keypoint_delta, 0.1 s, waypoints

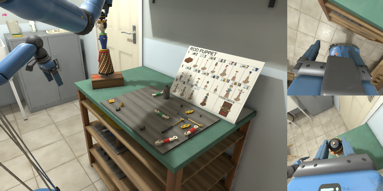R -241 87 1188, -26 75 61, 92 0 39, 44. L -487 412 987, 16 97 19, 77 0 -63, 94. Base. Camera 520, 0 45 89, 100 0 0

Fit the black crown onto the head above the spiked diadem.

R500510499509499506491499497 L500500500500500500500500500 B500500500
